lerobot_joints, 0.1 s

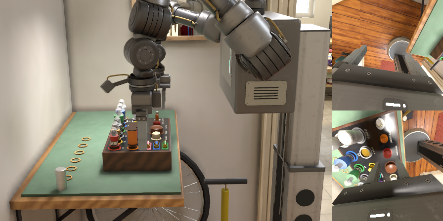R joints 108 40 -113 141 -72 0 -81, 366 -258 177, 0 1 -100, -100 1 0, 42. L joints 140 -13 137 134 37 18 162, 388 358 273, 0 0 -100, 0 -100 0, 110. Torso joints 806. Base. Camera 336 1381 644, 0 -96 -29, -100 1 -2
{"right_j1.pos": 107.7, "right_j2.pos": 40.3, "right_j3.pos": -113.2, "right_j4.pos": 141.0, "right_j5.pos": -72.0, "right_j6.pos": -0.4, "right_j7.pos": -81.4, "right_grip.pos": 39, "left_j1.pos": 140.3, "left_j2.pos": -13.4, "left_j3.pos": 136.8, "left_j4.pos": 133.7, "left_j5.pos": 36.5, "left_j6.pos": 17.7, "left_j7.pos": 162.1, "left_grip.pos": 100, "t1.pos": 806.1, "forward.pos": 0.0, "left.pos": 0.0, "turn_left.pos": 0.0}

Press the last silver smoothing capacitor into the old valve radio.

{"right_j1.pos": 107.7, "right_j2.pos": 40.3, "right_j3.pos": -113.2, "right_j4.pos": 140.9, "right_j5.pos": -72.0, "right_j6.pos": -0.5, "right_j7.pos": -81.5, "right_grip.pos": 39, "left_j1.pos": 140.3, "left_j2.pos": -13.4, "left_j3.pos": 136.8, "left_j4.pos": 133.7, "left_j5.pos": 36.5, "left_j6.pos": 17.6, "left_j7.pos": 162.2, "left_grip.pos": 100, "t1.pos": 806.2, "forward.pos": -0.1, "left.pos": 0.0, "turn_left.pos": 0.0}
